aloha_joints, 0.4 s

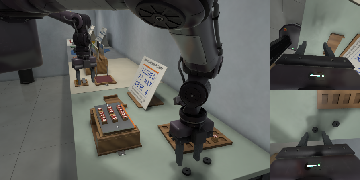R joints 89 81 -119 102 -60 -6 44, 371 -429 815, 0 1 -100, 91 -41 0, 48. L joints 94 49 -111 114 -73 -4 53, 413 198 892, 0 0 -100, 98 -19 0, 60. Torso joints 753. Base. Camera -52 -665 1203, 63 69 -36, 73 -68 -1
[1.648, 0.852, -1.935, 1.984, -1.268, -0.078, 0.922, 0.55, 1.549, 1.409, -2.077, 1.788, -1.049, -0.109, 0.771, 0.43, 0.753, 0.000, 0.000, 0.000]

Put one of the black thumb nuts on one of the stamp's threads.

[1.648, 0.852, -1.935, 1.984, -1.268, -0.077, 0.922, 0.55, 1.531, 1.395, -2.082, 1.771, -1.026, -0.109, 0.768, 0.43, 0.753, 0.000, 0.000, 0.000]
